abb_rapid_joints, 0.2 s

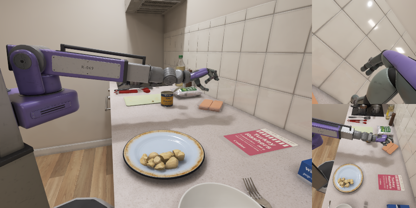R joints 49 81 80 36 7 -39, 559 -589 155, 43 -62 -65, 43 -50 76, 55, tips 15 13 122, 24 83 123, 6 83 123, -9 31 79, -18 32 70. Torso joints 702. Camera -294 -743 324, 82 47 -32, 49 -87 -1
MoveAbsJ [49.0,80.9,80.3,36.3,6.6,-38.9], vmax, fine, tool0;
g_MoveTo 54.9;
Set_thumb [15.1,12.8,121.8];
Set_index [23.6,82.7,123.0];
Set_middle [6.0,82.7,122.8];
Set_ring [-9.1,31.4,78.6];
Set_little [-18.5,31.8,70.5];
Set_torso [702.0];

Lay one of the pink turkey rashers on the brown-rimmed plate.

MoveAbsJ [49.4,84.1,112.9,38.8,-11.8,-42.4], vmax, fine, tool0;
g_MoveTo 54.8;
Set_thumb [15.0,12.3,122.1];
Set_index [23.6,82.9,123.0];
Set_middle [6.5,82.7,122.9];
Set_ring [-9.2,31.0,77.8];
Set_little [-17.9,32.3,70.6];
